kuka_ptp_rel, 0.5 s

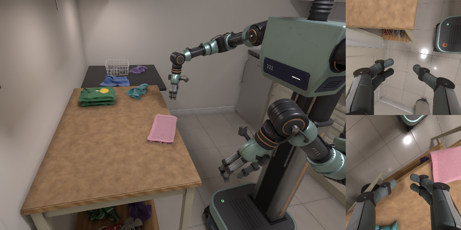R joints -15 71 99 73 -74 -47, 395 -508 93, 6 7 -100, 57 82 9, 28, tips 0 -23 146, 12 22 147, -12 22 147. L joints 10 20 123 35 -112 17, 469 247 182, 27 -21 -94, -96 0 -27, 40, tips 0 29 145, 12 -28 147, -12 -28 147. Torso joints 741. Base. Camera 803 594 632, -30 -81 -50, -95 32 5

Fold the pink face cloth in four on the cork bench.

R: PTP_REL {A1 0.52, A2 -0.62, A3 -0.36, A4 -0.33, A5 -0.57, A6 -0.39}
R: GRIP(28.6)
L: PTP_REL {A1 0.13, A2 -0.46, A3 0.05, A4 -0.46, A5 -0.35, A6 -0.17}
L: GRIP(40.7)
SET_base({forward -5.7, left 26.1, turn_left 10.05})
